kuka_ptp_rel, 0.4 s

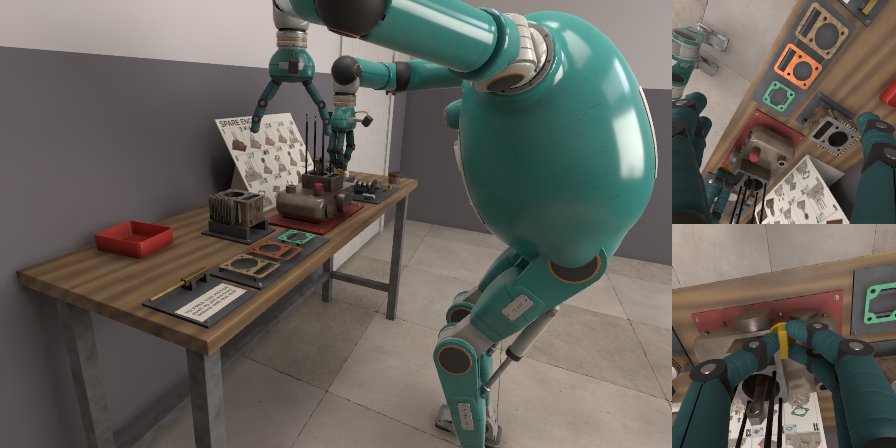R joints 102 30 -71 95 83 -92 2, 444 40 857, 0 -1 -100, 11 99 -1, 3, tips 0 -11 145, 12 9 147, -12 9 147. L joints 89 87 -51 114 101 -97 -100, 444 305 973, 0 -1 -100, 87 50 0, 126, tips 0 75 145, 12 -74 147, -12 -74 147. Torso joints 419. Base. Camera 7 1038 1063, 39 -86 -33, -91 -42 4

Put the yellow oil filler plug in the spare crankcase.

R: PTP_REL {A1 4.47, A2 -13.34, A3 -0.83, A4 -31.87, A5 -0.16, A6 2.55, A7 -41.82}
R: GRIP(0.0)
